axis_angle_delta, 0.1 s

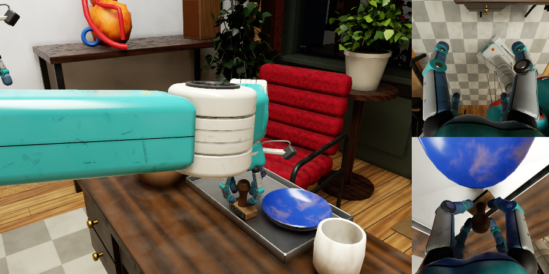R 495 -565 52, 2 1 -100, -70 72 -1, 39, tips 0 -26 123, 26 0 123, 0 26 123, -26 0 123. L 416 -52 300, 0 0 -100, 0 -100 0, 126, tips 0 73 123, 73 0 123, 0 -73 123, -73 0 123. Camera -135 -610 443, 91 18 -38, 19 -98 -1

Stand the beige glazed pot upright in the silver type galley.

right position: 0.0 -0.1 1.6; gripper: 3.9; index: 0.0 0.0 0.0; middle: 0.0 -0.1 0.0; ring: 0.1 0.0 0.0
left position: 0.0 0.0 0.0
